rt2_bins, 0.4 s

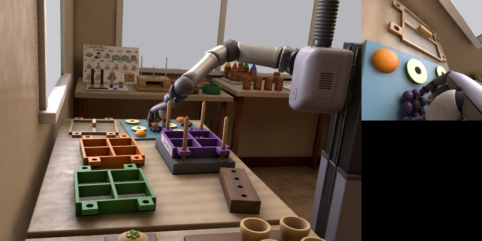R 601 -62 23, 0 0 -100, 90 -43 0, 26, tips 13 12 105, 13 65 105, 5 36 61, -8 34 54. Base. Camera 475 1317 420, 3 -97 -25, -100 -4 7

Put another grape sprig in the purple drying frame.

0 118 136 147 128 128 140 221 128 129 128 128 128 128 128 128 127 128 128 127 128 128 128
